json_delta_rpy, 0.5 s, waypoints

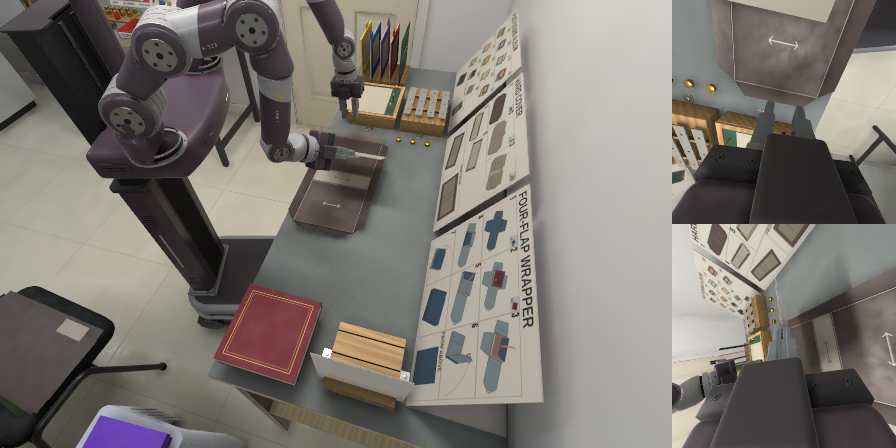R 493 -62 975, 76 43 -49, -17 -60 -78, 1. L 498 192 928, 8 -2 -100, -96 26 -8, 28. Base. Camera 495 -797 1604, -4 61 -79, 100 2 -3

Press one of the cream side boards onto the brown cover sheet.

{"right": {"position": {"x": -6.7, "y": 97.8, "z": -35.7}, "rotation": {"roll": 7.5, "pitch": -2.2, "yaw": 0.1}, "grip": 0.00}, "left": {"position": {"x": -0.1, "y": 0.5, "z": -0.3}, "rotation": {"roll": 0.3, "pitch": 0.5, "yaw": 0.0}}, "base": {"forward": 0.2, "left": 0.5, "turn_left": 0.1}}
